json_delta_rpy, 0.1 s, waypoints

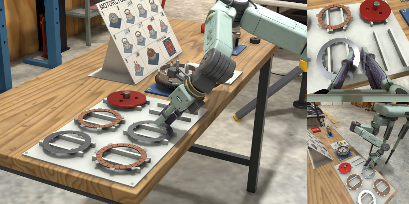R 471 470 30, 62 12 -77, 19 -98 0, 20. Base. Camera -447 1326 626, 69 -61 -40, -66 -75 2

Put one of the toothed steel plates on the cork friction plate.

{"arm": {"position": {"x": 0.5, "y": 0.0, "z": -0.6}, "rotation": {"roll": 0.0, "pitch": 0.0, "yaw": -0.5}, "grip": 0.00}, "base": {"forward": -0.3, "left": -0.3, "turn_left": 0.0}}
